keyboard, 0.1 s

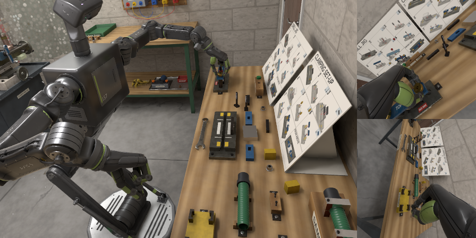R -150 501 465, 27 91 -30, 69 4 73, 0, tips 14 37 123, 19 48 125, 6 44 68, -10 41 60, -22 40 55. L 143 605 1329, -1 100 0, -96 -1 29, 21, tips 16 -30 124, 24 -66 125, 6 -66 125, -10 -41 58, -21 -40 53. Base. Camera 703, -6 54 84, 99 12 0

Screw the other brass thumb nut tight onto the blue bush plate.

L> e9 x15 ring 0 -1 -1 little 0 -1 -1
